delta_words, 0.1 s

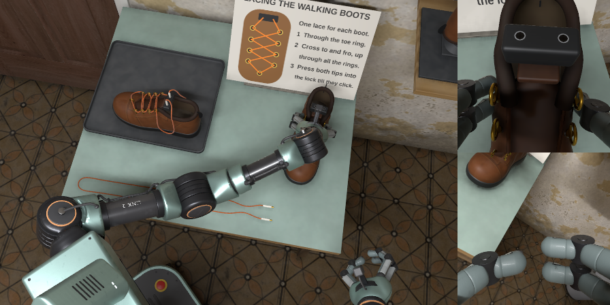R 333 1125 180, 18 59 78, 84 -51 20, 12, tips 0 -15 129, 12 14 131, -12 14 131. L 261 1281 592, 20 76 61, 95 0 -32, 64, tips 0 41 145, 12 -39 147, -12 -42 147. Base. Camera 2144, 1 93 36, 100 -1 0

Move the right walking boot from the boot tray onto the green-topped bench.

R right 0 close 1t500500500i500500500m500500500 L down 2 near 1 tipaway 0 open 1t500502500i500498500m500498500 B500500500
